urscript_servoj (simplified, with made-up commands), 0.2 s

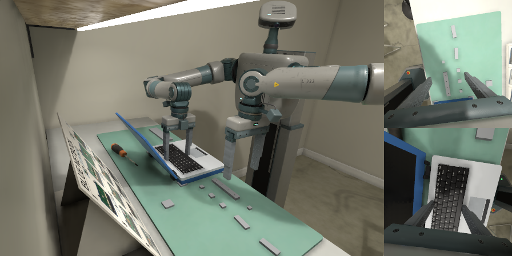R joints 76 17 -81 105 -102 98 -3, 536 1 50, 1 0 -100, -100 0 -1, 89. L joints 106 60 -105 123 95 -84 -28, 497 313 130, 0 0 -100, 100 0 0, 103. Torso joints 670. Base. Camera 955 699 462, -54 -77 -34, -83 55 6
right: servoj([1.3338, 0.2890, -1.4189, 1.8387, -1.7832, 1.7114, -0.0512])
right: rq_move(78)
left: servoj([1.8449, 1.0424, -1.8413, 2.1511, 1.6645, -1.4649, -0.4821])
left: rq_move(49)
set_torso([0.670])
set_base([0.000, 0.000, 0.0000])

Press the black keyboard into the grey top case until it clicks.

right: servoj([1.3338, 0.2885, -1.4200, 1.8369, -1.7828, 1.7110, -0.0520])
right: rq_move(97)
left: servoj([1.8455, 1.0435, -1.8411, 2.1540, 1.6639, -1.4649, -0.4801])
set_base([0.000, 0.000, -0.0001])
